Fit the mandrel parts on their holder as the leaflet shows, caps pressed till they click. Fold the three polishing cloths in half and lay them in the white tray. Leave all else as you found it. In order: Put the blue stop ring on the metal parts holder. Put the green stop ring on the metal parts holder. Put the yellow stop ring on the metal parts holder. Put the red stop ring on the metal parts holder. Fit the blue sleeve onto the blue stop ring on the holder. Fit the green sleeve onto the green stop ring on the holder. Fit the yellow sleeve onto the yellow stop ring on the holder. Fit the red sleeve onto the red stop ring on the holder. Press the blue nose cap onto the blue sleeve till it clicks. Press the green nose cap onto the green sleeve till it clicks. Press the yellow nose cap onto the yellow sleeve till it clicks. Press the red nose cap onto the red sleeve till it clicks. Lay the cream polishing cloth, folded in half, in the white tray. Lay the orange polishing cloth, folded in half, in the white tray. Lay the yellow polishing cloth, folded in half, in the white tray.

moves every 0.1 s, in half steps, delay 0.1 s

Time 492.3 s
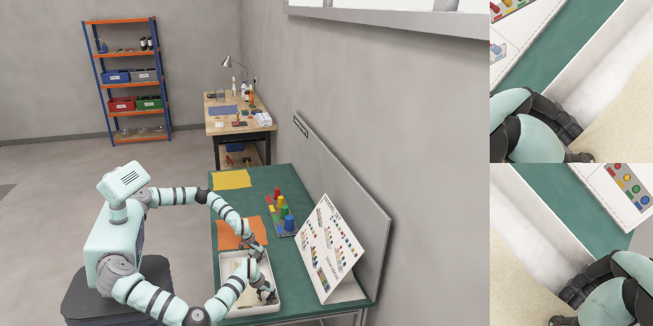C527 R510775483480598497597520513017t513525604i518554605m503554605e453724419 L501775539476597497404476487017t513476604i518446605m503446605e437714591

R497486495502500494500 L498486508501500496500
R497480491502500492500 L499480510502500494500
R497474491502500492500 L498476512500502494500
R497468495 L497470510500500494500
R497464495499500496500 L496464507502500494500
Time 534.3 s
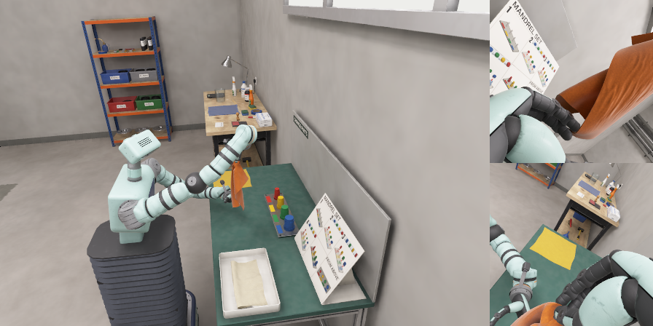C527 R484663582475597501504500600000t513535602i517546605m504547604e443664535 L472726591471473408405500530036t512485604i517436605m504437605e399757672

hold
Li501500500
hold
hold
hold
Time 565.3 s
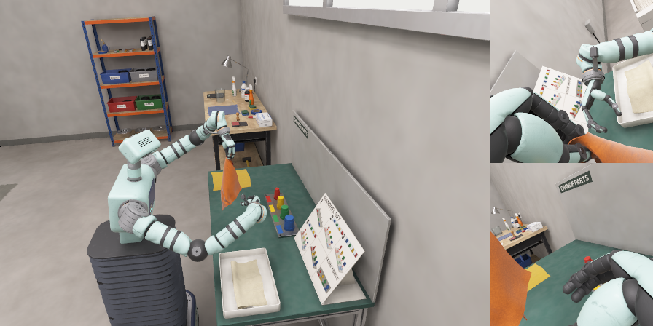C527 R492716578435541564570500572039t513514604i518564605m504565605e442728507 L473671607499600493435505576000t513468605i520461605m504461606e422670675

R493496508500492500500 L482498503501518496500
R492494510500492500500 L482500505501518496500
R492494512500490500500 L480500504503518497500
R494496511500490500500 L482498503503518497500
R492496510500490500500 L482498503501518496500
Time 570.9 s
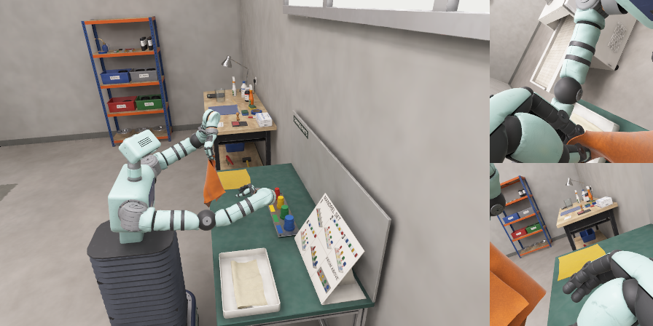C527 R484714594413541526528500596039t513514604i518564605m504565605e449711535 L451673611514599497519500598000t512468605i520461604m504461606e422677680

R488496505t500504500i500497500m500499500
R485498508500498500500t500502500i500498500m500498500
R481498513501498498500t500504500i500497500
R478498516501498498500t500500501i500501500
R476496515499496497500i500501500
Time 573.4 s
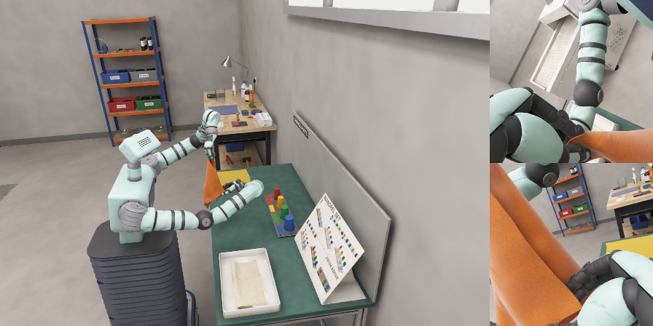C527 R462719606410544496495500600034t513516604i518563605m504563605e443721548 L451673611514599497519500598000t512468605i520461604m504461606e422677680

hold
hold
hold
hold
hold
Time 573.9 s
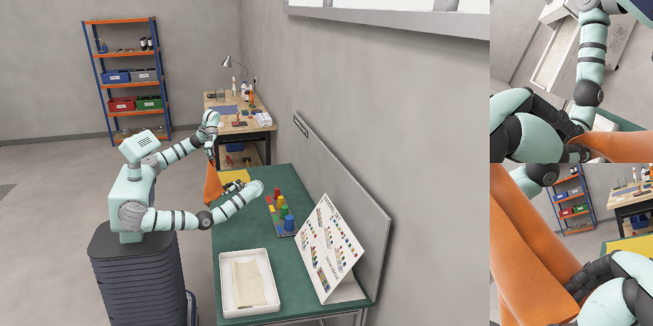C527 R462719606410544496495500600034t513516604i518563605m504563605e443721548 L451673611514599497519500598000t512468605i520461604m504461606e422677680

hold
Rt500503500i500497500m500498500
Rt500505500i500495500m500496500
Rm500496500
Rt500504500i500495500m500496500
Rt500504500i500495500m500496500
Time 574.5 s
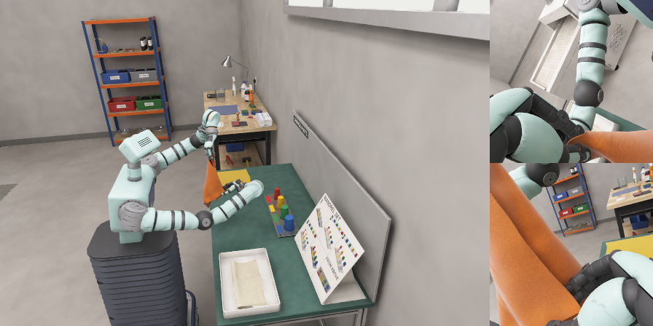C527 R462719606410544496495500600026t513521604i518558605m504559605e443721548 L451673611514599497519500598000t512468605i520461604m504461606e422677680

Rt500504500i500495500m500496500
Rt500504500i500495500m500496500
Rt500504500i500495500m500496500
Rt500504500i500495500m500496500
Rt500504500i500495500m500496500
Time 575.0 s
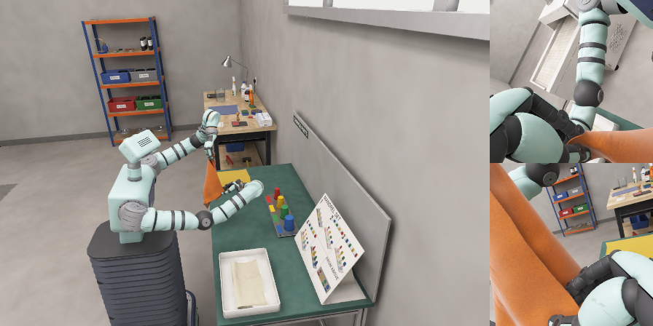C527 R462719606410544496495500600014t513526604i517551605m504553605e443721548 L451673611514599497519500598000t512468605i520461604m504461606e422677680

Rt500504500i500494500m500495500
Rt500504500i500494500m500495500
Rt499504500i500494500m500495500
Rt499505500m500495500
Rt500505500i500494498m500495500
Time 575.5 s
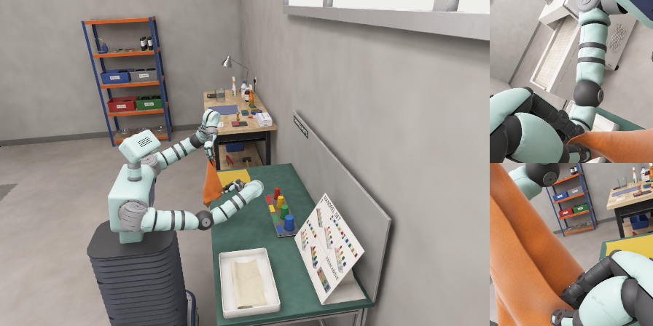C527 R462719606410544496495500600002t513531605i518544606m504547605e443721548 L451673611514599497519500598000t512468605i520461604m504461606e422677680

Rt500506500m500495500
Rt500507499m500495500
Rt501503499i500498500m500495500
Rt501510497i500496499m500498499
Rt502514496i499493497m500497498
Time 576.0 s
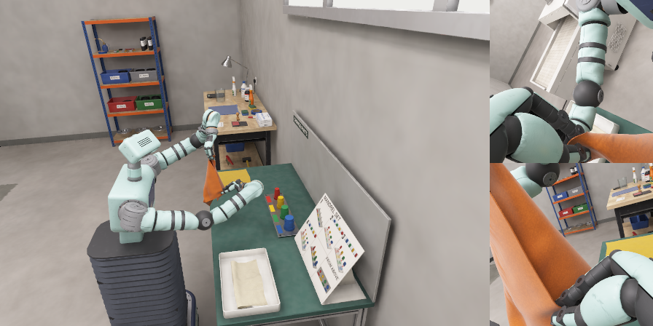C527 R462719606410544496495500600000t512531606i518541605m504541606e443721548 L451673611514599497519500598000t512468605i520461604m504461606e422677680

Rt502516495i498491496m500497497
hold
Rt502516495
Ri500492497
hold
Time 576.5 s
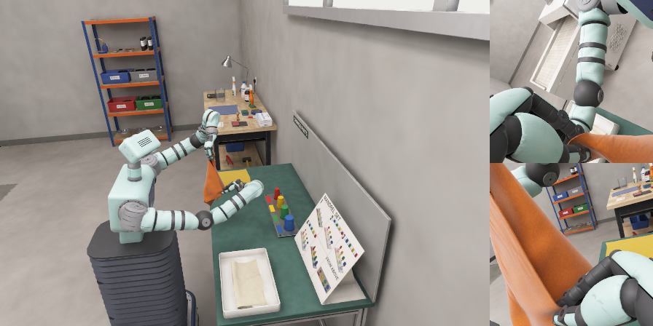C527 R462719606410544496495500600000t511533606i516541605m503542605e443721548 L451673611514599497519500598000t512468605i520461604m504461606e422677680

hold
hold
hold
hold
hold
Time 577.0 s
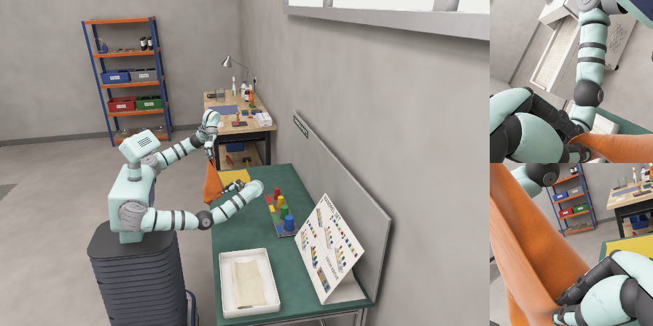C527 R462719606410544496495500600000t512533606i518541605m503542605e443721548 L451673611514599497519500598000t512468605i520461604m504461606e422677680

hold
hold
hold
hold
hold
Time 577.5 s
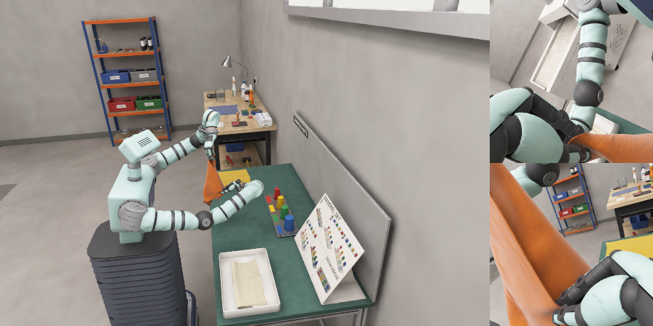C527 R462719606410544496495500600000t512533606i518541605m503542605e443721548 L451673611514599497519500598000t512468605i520461604m504461606e422677680

hold
hold
hold
hold
hold
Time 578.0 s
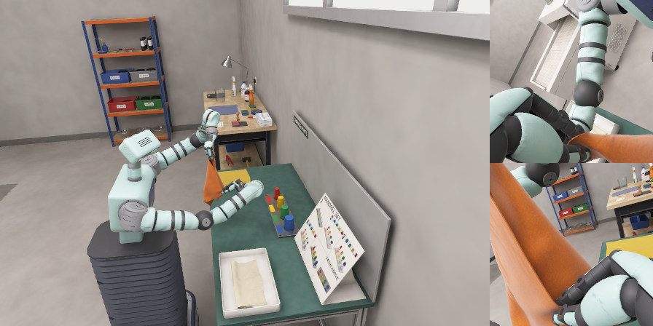C527 R462719606410544496495500600000t512533606i518541605m503542605e443721548 L451673611514599497519500598000t512468605i520461604m504461606e422677680

R498494493501502498500 L500498500500498500500
R502492488499504496500 L502498501500494500500
R505492485500508494500 L506498502502488501500
R508492482499512489500e506508475 L508498502502482501500
R511492478500516487500e507510465 L508496502500480500500
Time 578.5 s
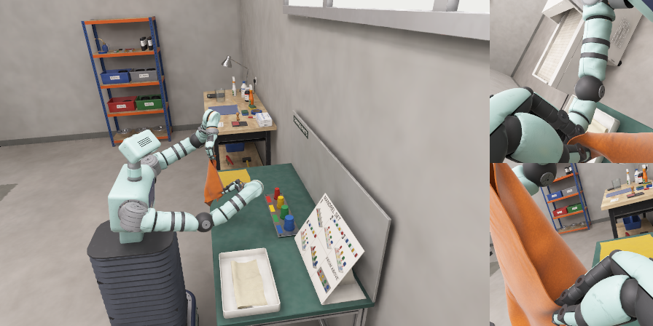C527 R463718604412547500500500600000t512533606i518541605m503542605e444722546 L452673612514599499512500599000t513468605i520461604m504461606e421677680

R512490477500518487500e505510464 L509498505500478500500
R512490475500518487500e505508464 L511498506499476502500
R512492475498518487500e505506464 L511500506499476502500
R512490477498518487500e504506470 L511500506502478501500
R512490477498518487500 L513500506500478500500
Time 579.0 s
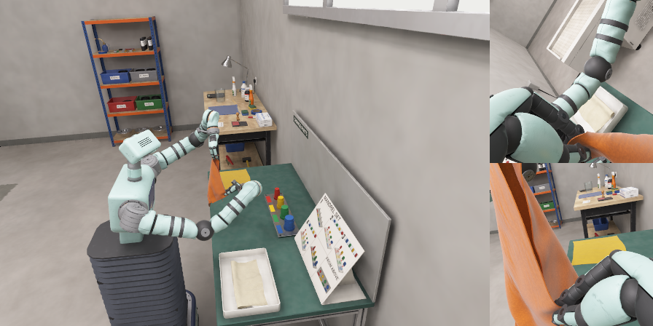C527 R468717598420558513517501599000t512533606i518541605m503542605e445725536 L456674614513599501491500600000t513468605i520461604m504461606e420676683

R511488478498518487500 L513500506499476502500
R511488478496518486500 L511500506499476502500
R509488478496516486500 L511502506500478500500
R509490478496516486500 L511502506500478500500
R511490478495518488500 L511502506499476502500
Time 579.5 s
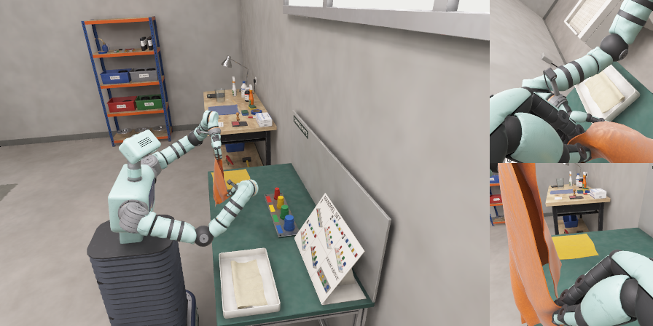C527 R472715592431569524533500594000t512533606i518541605m503542605e445728529 L460675616511599504469500595000t513468605i520461605m504461606e418675684

R511488478495518488500 L511504506499476502500
R511488478495518488500 L511504506499478502500
R511488480494518487500 L511504506500478500500
R511488480494518487500 L513504506498476499500
R508488482493518489500e499500491 L513506504497476501500
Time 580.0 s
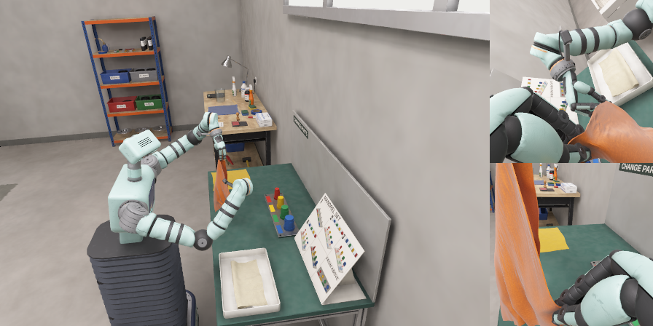C527 R476713587445578531549500587000t512533606i518541605m503542605e444728523 L464677618508600505449500586000t513468605i520461605m504461606e417674686

R508488482493518489500e500500494 L511508504499476502500
R511488480493518489500 L511506504500478500500
R510488482491518489500 L513506504500478500500
R508486482491518489500 L513508504499476502500
R508486482491518489500 L511510504497476501500
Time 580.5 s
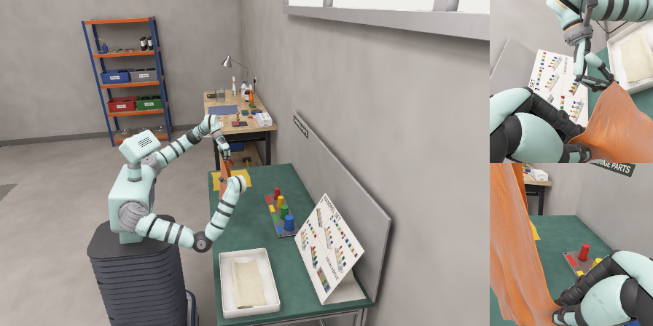C527 R480711582459585533564501577000t512533606i518541605m503542605e445728519 L468679619505600506431500573000t513468605i520461605m504461606e416673686

R509488484491518489500 L511510504498478499500
R509488484490518491500 L513510504498478499500
R509486484490518491500 L513510504500476500500
R509486484490518491500 L511510504500476500500
R507486483490518491500e503490497 L512512502497476501500
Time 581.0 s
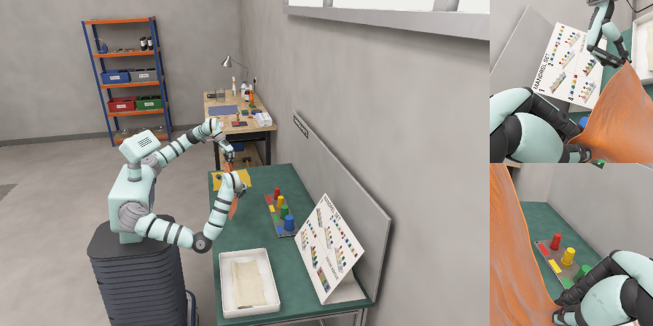C527 R483708578473591531576501565000t512533606i518541605m503542605e445725515 L472683620503600505417500555000t513468605i520461605m504461606e416672686

R507486485489518490500 L514512502498478499500
R508486488488518492500 L514512502498478499500
R509488486487518494500 L512514502498476499500
R509486486489518494500 L512514502498476499500
R508486488490518492500 L515514501498478499500
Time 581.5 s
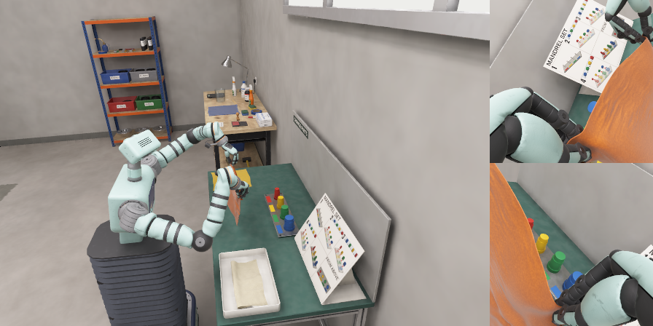C527 R487705574485596524586501550000t512533606i518541605m503542605e446720512 L476688621502600504406500535000t513468605i520461605m504461606e416672685

R508486488488518492500 L515514501500478500500
R508486488487518494500 L513516500499476502500
R508486490487518494500 L513514500498476499500
R509486490487518494500 L515514499498478499500
R509486490487518496500e504476506 L515516499498478499500
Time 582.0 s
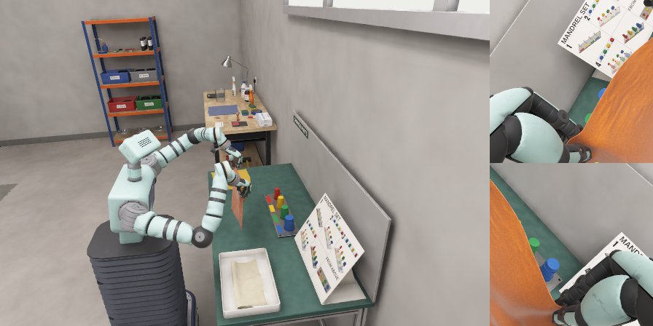C527 R490703570494599515594500535000t512533606i518541605m503542605e447713509 L481692621500600502401500514000t513468605i520461605m504461606e418671683

R508486490487518496500 L513518498498476499500
R507486492487518496500 L513516500498476499500
R506486494489516496500 L511514499498480499500
R504486493490512497500e503470499 L511512499499484497500
R502490494492510498500e501474496 L507508498501486498500
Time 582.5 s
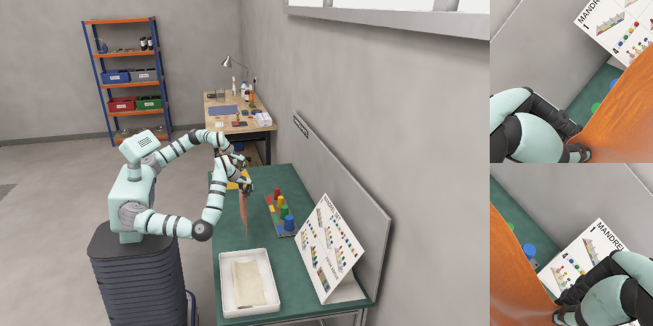C527 R493700567499600504598501519000t512533606i518541605m503542605e449704509 L485698621500600501400500493000t513468605i520461605m504461606e420671679

R501492496494508498500e501480498 L503504499500490500500
Re500490500 L500502500
R498496499
L498496499
hold
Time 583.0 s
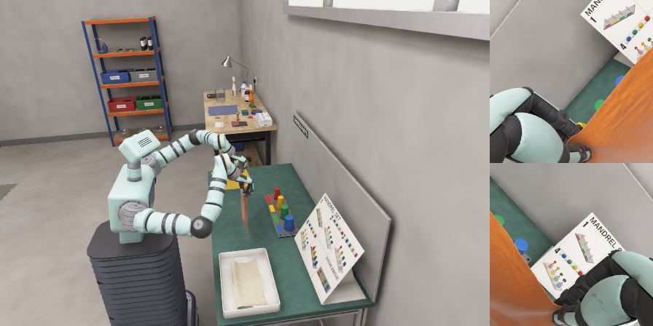C527 R494699567500600500599500514000t512533606i518541605m503542605e448699508 L487699621500600501401500488000t513468605i520461605m504461606e421671678

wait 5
R497496501
hold
hold
hold
B500497500
B500490500
